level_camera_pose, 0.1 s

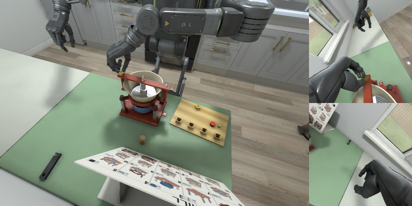R -387 331 612, 0 100 0, -33 0 -94, 16, tips 15 25 124, 15 69 125, 7 44 74, -10 40 66, -21 39 60. L -128 343 470, -5 100 0, 100 5 2, 7, tips 15 -36 124, 24 -57 125, 6 -58 125, -10 -40 66, -21 -39 60. Base. Camera 562, 2 76 65, 100 -3 0
R403583403500600500467500406016t500500500i500500500m500500500r500500500l500500500 L468586368495600500600505502007t500500500i500500500m500500500r500500500l500500500 B500500500

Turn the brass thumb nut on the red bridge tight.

L468588368495600500600505502007t500500501
